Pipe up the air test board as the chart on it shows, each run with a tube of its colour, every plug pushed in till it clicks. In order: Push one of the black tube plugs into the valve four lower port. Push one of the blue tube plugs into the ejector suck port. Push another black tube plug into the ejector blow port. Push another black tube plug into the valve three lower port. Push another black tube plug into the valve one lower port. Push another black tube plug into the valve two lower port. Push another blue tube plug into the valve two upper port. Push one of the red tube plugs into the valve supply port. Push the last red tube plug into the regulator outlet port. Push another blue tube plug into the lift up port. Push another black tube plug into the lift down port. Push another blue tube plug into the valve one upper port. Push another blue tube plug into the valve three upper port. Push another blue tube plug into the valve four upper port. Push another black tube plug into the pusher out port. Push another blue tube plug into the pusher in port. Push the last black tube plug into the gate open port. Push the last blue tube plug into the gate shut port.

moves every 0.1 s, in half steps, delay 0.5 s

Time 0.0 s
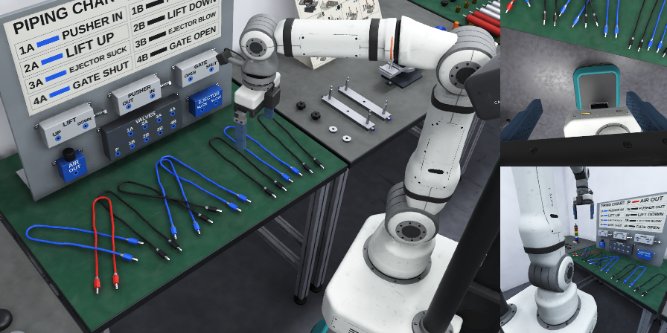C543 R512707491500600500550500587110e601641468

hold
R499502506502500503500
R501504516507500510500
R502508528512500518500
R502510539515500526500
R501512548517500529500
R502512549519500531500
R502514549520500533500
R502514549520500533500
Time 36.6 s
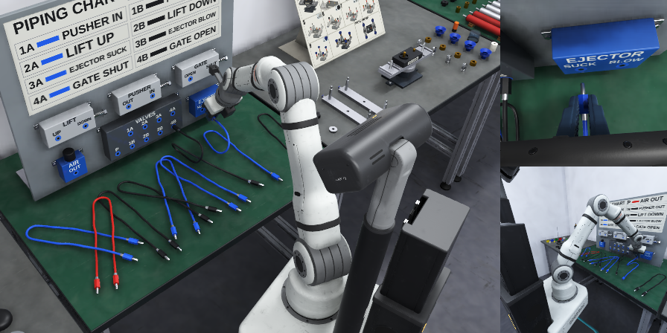C543 R481790606466586537575501566011e532690512

R493500507
R493500507
R492500510
R492500510
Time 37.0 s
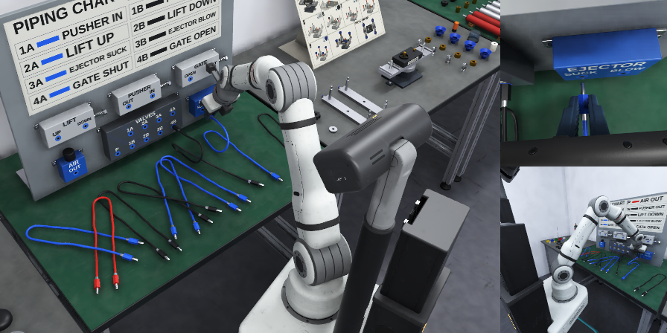C543 R480790608467587537574500567011e531691513

R492500510
R491500511
R489500512
R491500511
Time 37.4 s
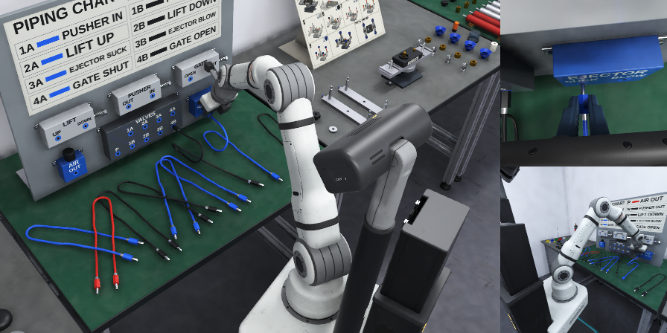C543 R478790609467587537575500566011e530692514

R489500512
R487500516
R483500518
R483500518
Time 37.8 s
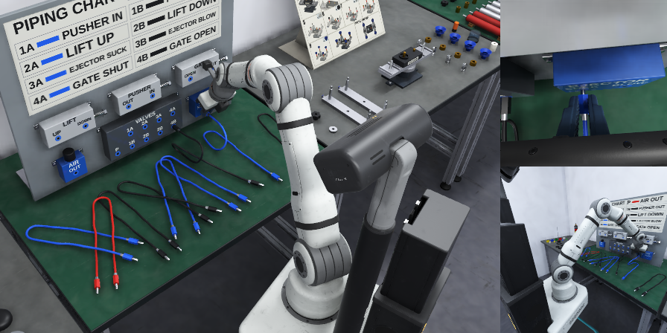C543 R477790611467587537575500567011e529694516

R482500520
R497504502500500500500
R498502504504500502500
hold
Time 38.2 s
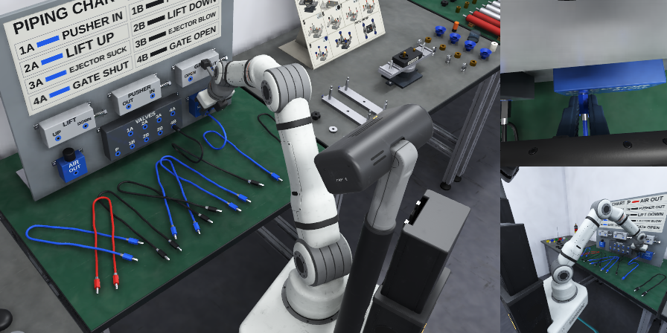C543 R476790612467587536575500567011e528695517

hold
R497502502500500500500
hold
hold
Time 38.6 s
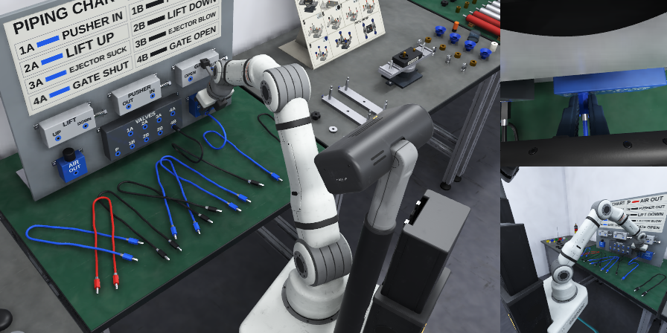C543 R476790612468588536575500567011e528695517

R498500504501500502500
hold
hold
R500500500500500500500
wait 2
